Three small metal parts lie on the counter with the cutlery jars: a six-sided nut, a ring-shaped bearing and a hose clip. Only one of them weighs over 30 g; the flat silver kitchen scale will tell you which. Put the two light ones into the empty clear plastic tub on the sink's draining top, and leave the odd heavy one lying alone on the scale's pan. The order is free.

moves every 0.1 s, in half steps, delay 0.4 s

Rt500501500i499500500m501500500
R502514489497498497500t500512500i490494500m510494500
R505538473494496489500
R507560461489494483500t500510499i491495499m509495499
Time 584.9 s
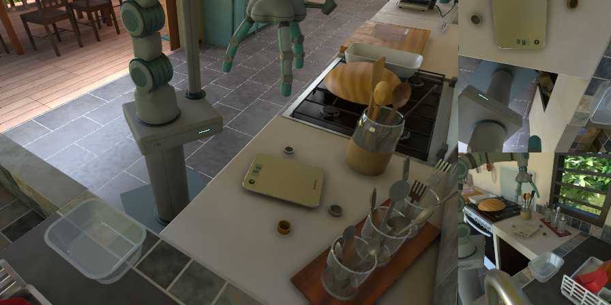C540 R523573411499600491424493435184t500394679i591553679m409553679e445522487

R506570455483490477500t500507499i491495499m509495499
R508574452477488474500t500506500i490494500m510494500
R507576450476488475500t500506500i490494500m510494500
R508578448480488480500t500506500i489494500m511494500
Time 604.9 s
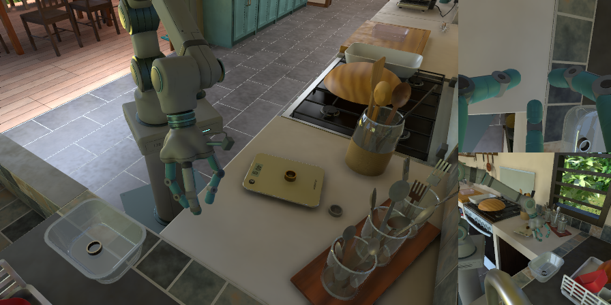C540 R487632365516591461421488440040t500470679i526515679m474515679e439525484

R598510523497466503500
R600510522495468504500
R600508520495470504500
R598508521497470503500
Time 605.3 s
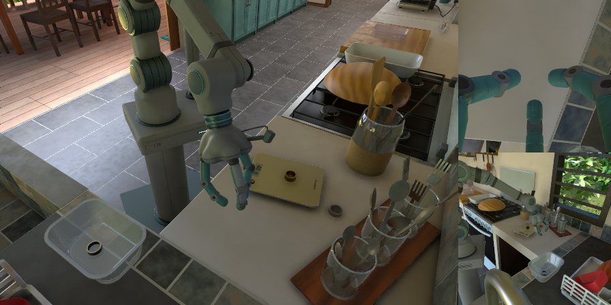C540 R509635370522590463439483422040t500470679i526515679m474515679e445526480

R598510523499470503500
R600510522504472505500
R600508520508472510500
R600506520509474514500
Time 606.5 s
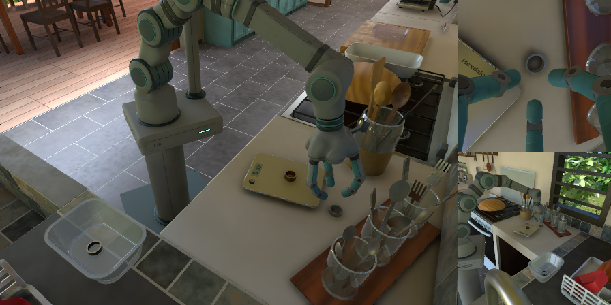C540 R569640383521596482492484402040t500470679i526515679m474515679e478542465

hold
R510514492508500510500t500495500i504503500m496502500
R520530484516500520500
R520542484520500525500
R516538485519500523500t500499500m498501500
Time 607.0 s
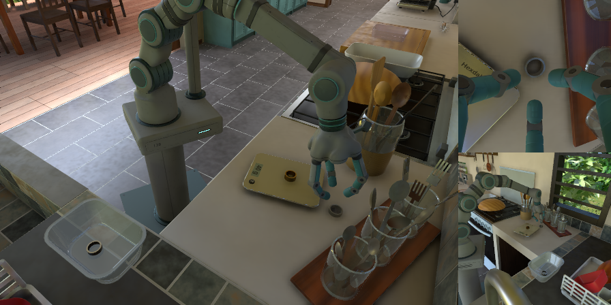C540 R569640383521596482492484402040t500470679i526515679m474515679e478542465

R508540493515500518500
R503540497509500512500
R502532499
R502520499
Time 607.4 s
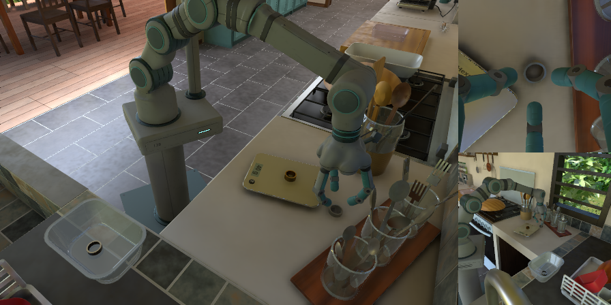C540 R572647380507600494494494400049t500465679i530517679m471517679e492558455

R502508499
hold
hold
hold
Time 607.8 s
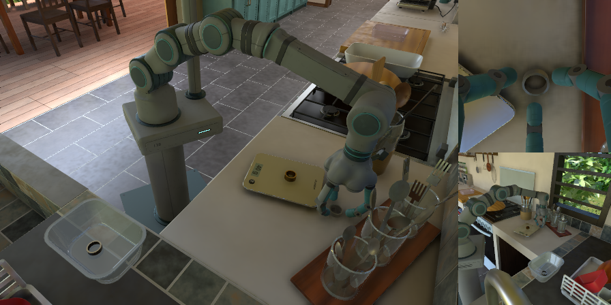C540 R572655379500600500494500400050t500465679i530518679m470517679e496565452

R498502501t500505500i496497500m505497500
hold
Rt500505500m505497500
Rt500505500i496498500m505497500
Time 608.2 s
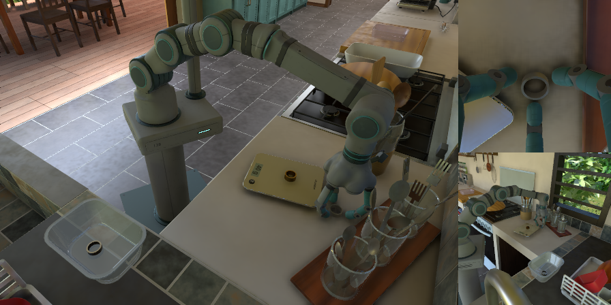C540 R572655379500600500494500400050t500465679i530518679m470517679e496565452

Rt500505500i496498500m505497500
Rt500505500i496498500m505497500
Rt500505500i496498500m505497500
Rt500501499i499499499m503499498
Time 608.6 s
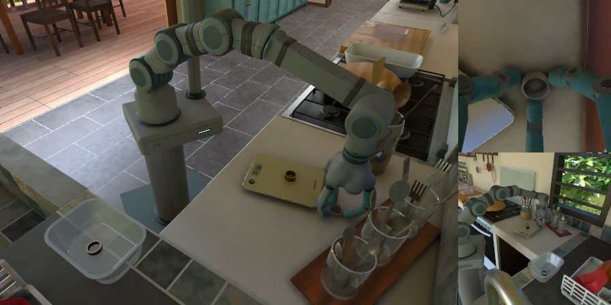C540 R572656379500600500494500400038t500471679i526515679m475514679e496565452

Rt500504498i495497497m507497496
Rt500507496i491495495m510494494
Rt500508496i489494494m511493494
R500500500i489495495
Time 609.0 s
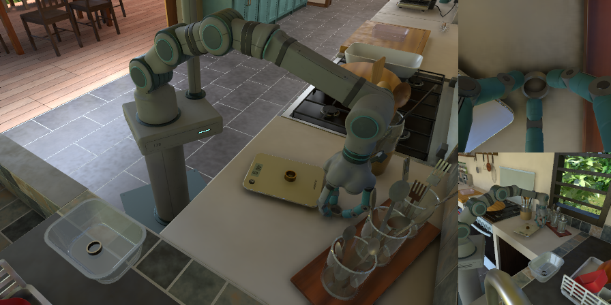C540 R572655379500600500494500400032t500475680i524514679m478513680e496565452

R500498500m510494495
R500484500
R497468499499502498500
R489448498495506491500
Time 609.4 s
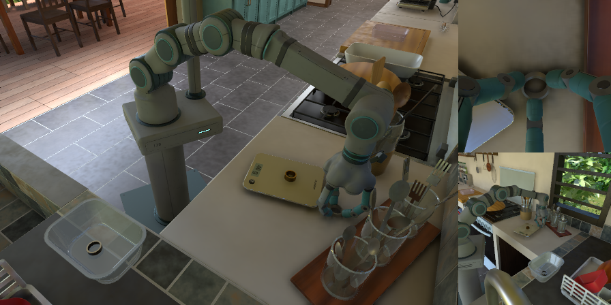C540 R572656379500600500494500400030t500476678i523513678m479512679e496565452

R473440495487512483500
R460444491484514480500e432404536
R453462490484514480500
R445472491483514479500
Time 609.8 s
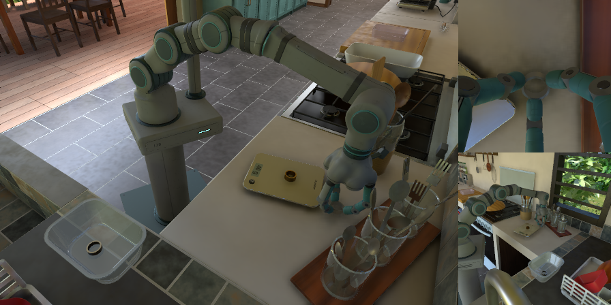C540 R571650379503600498492498400030t500476678i523513678m479512679e493560453

R438474489481516477500
R431478488481518477500
R424482486483520477500
R416486482489522483500
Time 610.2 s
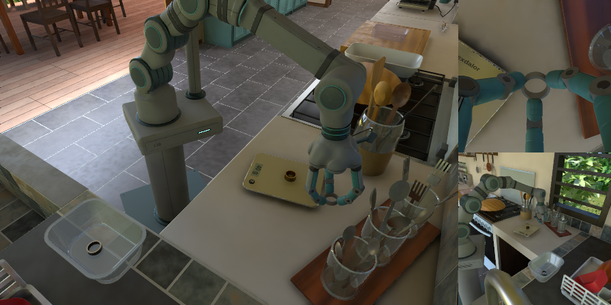C540 R562640377518597484480488403030t500476678i523513678m479512679e478541462

R406488478496526491500
R403488477502530495500
R402488477505532496500
R401490475506534498500
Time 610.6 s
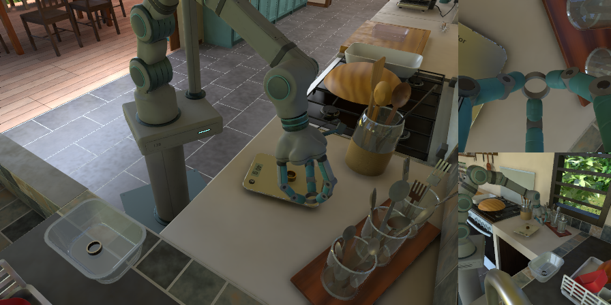C540 R545635373530590469463481409030t500476678i523513678m479512679e461530471

R401490475506534498500
R401492475505534496500
R401490475505534496500
R401490475505534496500
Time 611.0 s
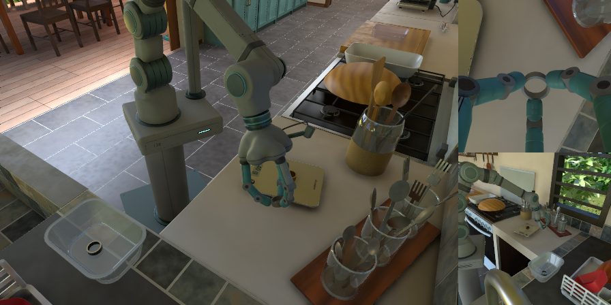C540 R523633368526590464441485421030t500476678i523513678m479512679e451527475

R403490475504534494500
R403492475503534497500
R401490475503534497500
R401490475503534497500
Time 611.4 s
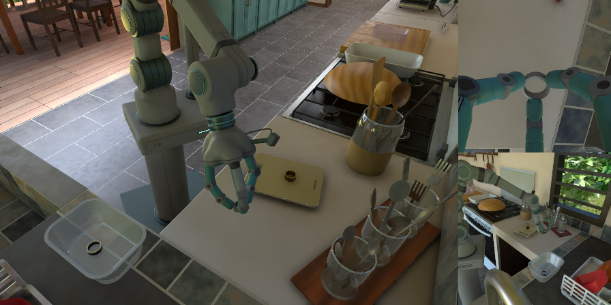C540 R500631362520590462422491438030t500476678i523513678m479512679e444525478

R401490475501534497500
R401490475502532499500
R403492475503530501500
R405492474505530507500
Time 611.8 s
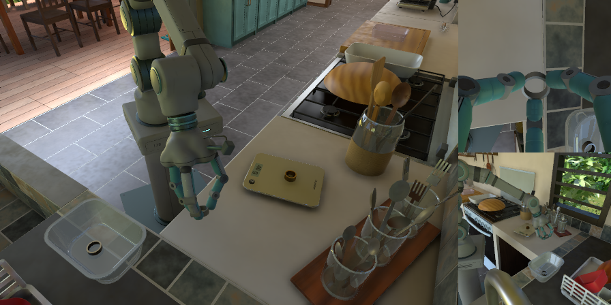C540 R478629357514591460408497460030t500476678i523513678m479512679e440524480

R407492475508530514500
R409494475512530519500
R407498473512528519500
R416502476508524516500
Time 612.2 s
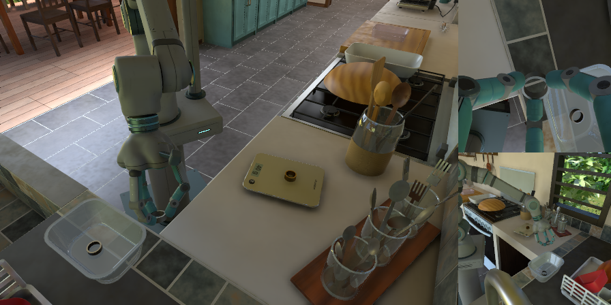C540 R456627352504592460401497483030t500476678i523513678m479512679e438524479

R433510481507518512500m511495495
R456510487505510507500
R483504494501504504500
hold
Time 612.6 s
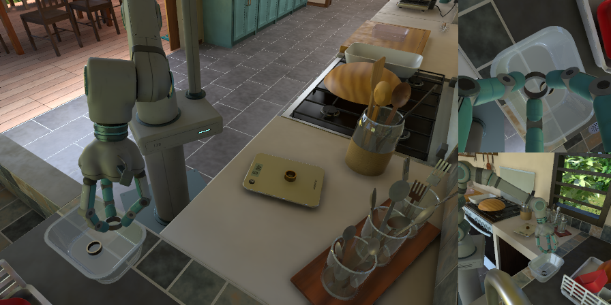C540 R435627347486594469401486503030t500476678i523513678m479512679e438526471

hold
R500506500
R500532500
R502562499
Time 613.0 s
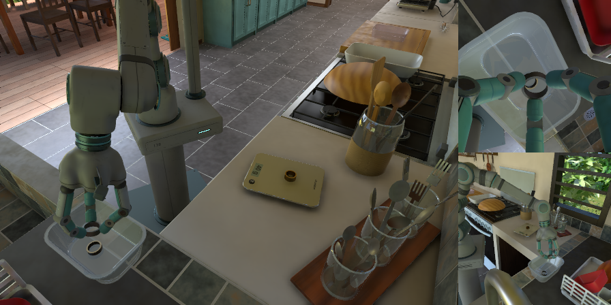C540 R429628345482594472402483508030t500476678i523513678m479512679e438527467

R502580499
R500580500
R501564502
R500546500
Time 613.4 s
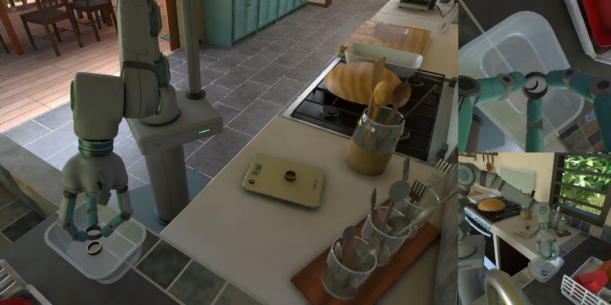C540 R429636345481594472402483508030t500476678i523513678m479512679e438528465

R500532500
R498522501i488496495
hold
R501504502
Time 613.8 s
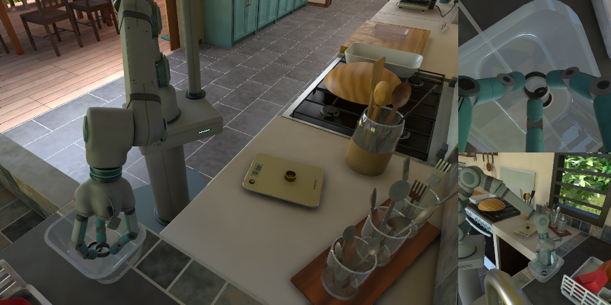C540 R429650345481594472402483508030t500476678i523513678m479512679e439531459

hold
hold
R500500500t500505498i491496496m508496496
Rt500502500i497499499m503499499
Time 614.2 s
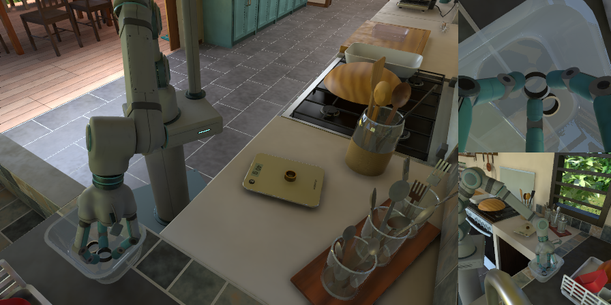C540 R429653345481594472402483508030t500476678i523514678m479512679e440532458

Rt500499500i501501500m499501500
Rt500497500i503502500m497502500
R500500500t500496500i503502500
Rt500497500m498501500
Ri500499500
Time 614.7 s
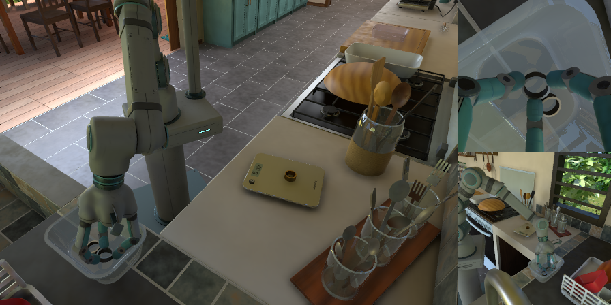C540 R429653345481594472402483508032t500476679i523514679m478513679e440532458

Ri499499500
R500498500
R500486500
R500468500t500499500m498501500
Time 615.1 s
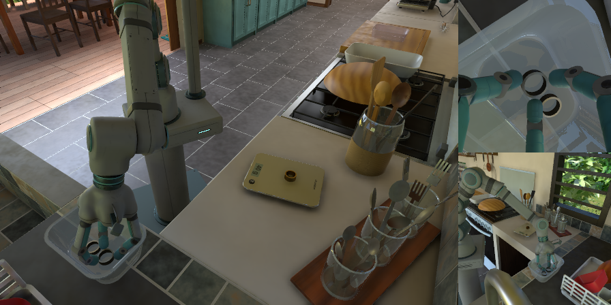C540 R429653345481594472402483508038t500472678i526515679m476514679e440532458

R499444498t500498500i501501500
R498424501499500498500
R499412509495500493500
R499410520491498488500
R498412535487496483500
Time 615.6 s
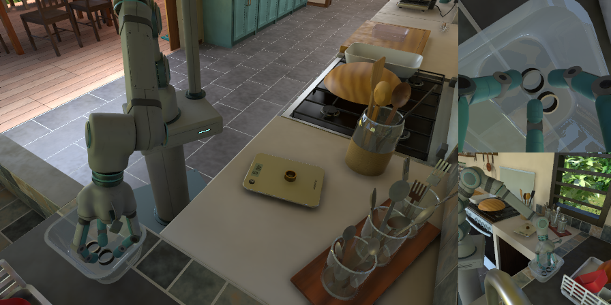C540 R429649345481594472402483507038t500471678i525515679m475515679e439530461

R499420548486496480500
R499434548489496483500
R498452541494498489500
R498476524498500494500
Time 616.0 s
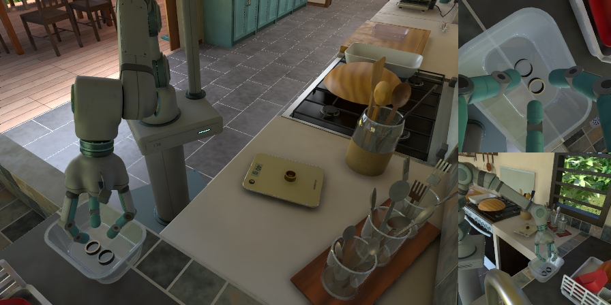C540 R429629348488593466401490507041t500470678i526515679m474515679e436525476

hold
hold
hold
hold
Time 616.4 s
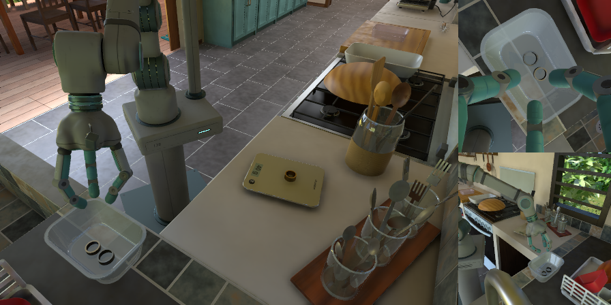C540 R429616358499591458400501505041t500470678i526515679m474515679e433522491

hold
hold
hold
hold
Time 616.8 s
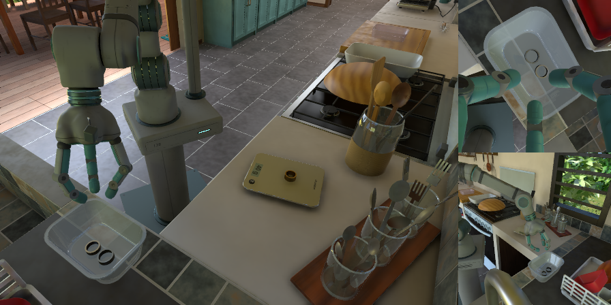C540 R429616358499591459400502505041t500470678i526515679m474515679e433522490

hold
hold
hold
hold
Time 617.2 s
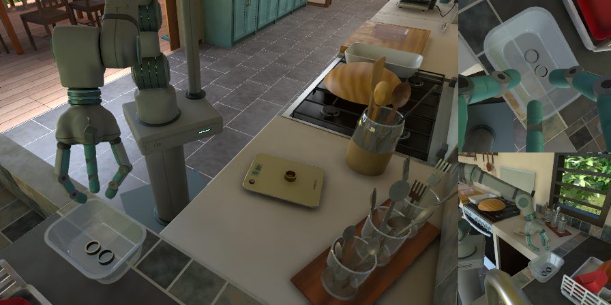C540 R429616358499591459400502505041t500470678i526515679m474515679e433522490

R500498500
hold
hold
hold
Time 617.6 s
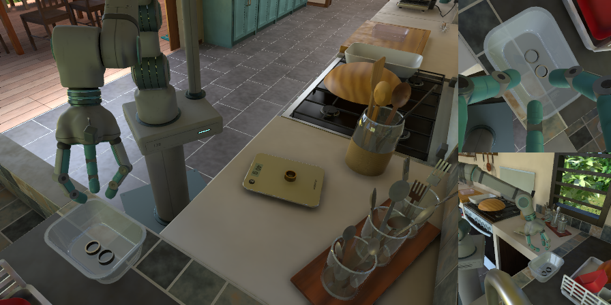C540 R429616358499591459400502505041t500470678i526515679m474515679e433522490

done
